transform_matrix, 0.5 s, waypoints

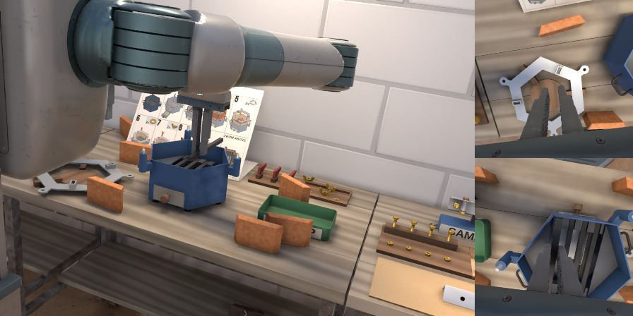R 573 -89 162, -1 0 -100, 0 100 0, 11. L 598 231 187, 0 0 -100, 0 -100 0, 16. Base. Camera -498 -587 589, 88 32 -35, 38 -92 11
right matrix: -1.000 -0.005 -0.006 0.573 -0.005 1.000 -0.002 -0.089 0.006 -0.002 -1.000 0.162; gripper: 0.011
left matrix: 1.000 0.001 -0.001 0.598 0.001 -1.000 -0.002 0.231 -0.001 0.002 -1.000 0.187; gripper: 0.016
base: 0.000 0.000 0.000

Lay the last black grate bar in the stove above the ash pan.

right matrix: -1.000 0.002 0.005 0.572 0.002 1.000 -0.002 -0.083 -0.005 -0.002 -1.000 0.135; gripper: 0.000
left matrix: 1.000 0.001 -0.003 0.597 0.001 -1.000 0.003 0.230 -0.003 -0.003 -1.000 0.187
base: 0.000 0.000 0.001
